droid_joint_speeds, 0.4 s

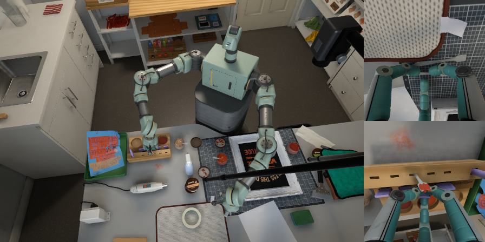R joints 100 30 -116 82 -111 87 -71, 592 -227 65, 8 -11 -99, 9 -99 12, 3, tips 0 -9 146, 7 3 146, -11 6 147. L joints 84 29 -100 42 -111 93 -130, 649 332 6, 0 0 -100, -42 -91 1, 20, tips 0 19 133, 16 -9 132, -15 -9 132. Torso joints 265. Base. Camera 945 308 1280, -43 -33 -84, -52 85 -7

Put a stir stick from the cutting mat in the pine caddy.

[-0.05, -0.01, 0.03, -0.09, 0.07, -0.01, -0.09, 1.00, 0.000, 0.000, 0.000, 0.005, -0.002, 0.000, -0.004, 0.005, 0.004, -0.01, -0.02, -0.01, -0.03, 0.00, 0.00, -0.02, 0.95, 0.000, -0.020, -0.002, -0.017, 0.009, -0.001, 0.015, 0.008, 0.000, 0.000, 0.000, 0.000, 0.000]
